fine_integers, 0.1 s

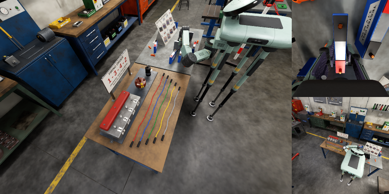R 501 -17 90, 0 0 -100, 100 5 0, 27. Base. Camera 334 1207 947, 28 -50 -82, -91 -40 -7
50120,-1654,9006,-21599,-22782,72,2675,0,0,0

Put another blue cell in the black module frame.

50167,-1657,13754,-22843,-21594,9,1677,0,23,6
